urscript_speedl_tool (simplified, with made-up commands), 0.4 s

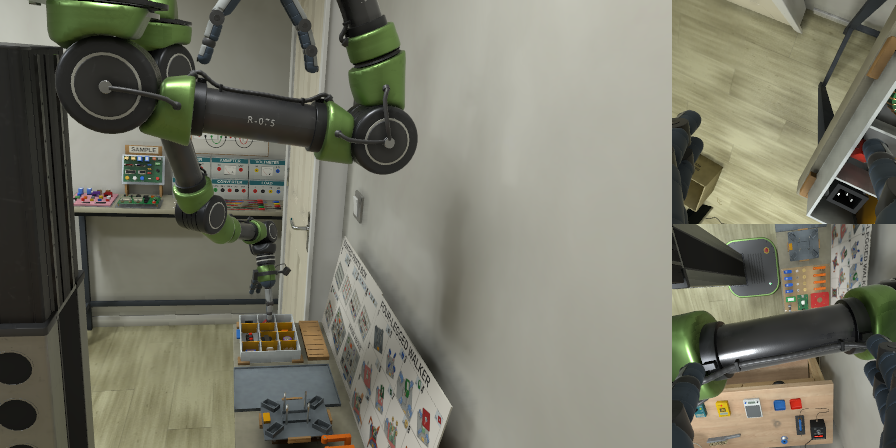R -106 6 773, 0 100 0, 98 0 19, 126, tips 0 -75 146, 12 74 147, -12 74 147. L -180 774 1564, -10 98 19, 44 21 -87, 126, tips 0 75 145, 12 -74 146, -12 -74 147. Base. Camera 1625, 2 30 95, 100 -8 0

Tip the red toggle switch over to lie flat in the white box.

right: speedl(in_tool([0.001, -0.001, 0.000, 0.00, 0.00, 0.00]), a=5)
right: rq_move(0)
right: set_thumb([0.000, 0.000, 0.000])
right: set_index([0.000, 0.000, 0.000])
right: set_middle([0.000, 0.000, 0.000])
left: speedl(in_tool([-0.002, -0.004, -0.059, -0.01, 0.01, 0.01]), a=5)
left: rq_move(0)
left: set_thumb([0.000, 0.000, 0.000])
left: set_index([0.000, 0.000, 0.000])
left: set_middle([0.000, 0.000, 0.000])
set_base([0.000, 0.000, 0.000])
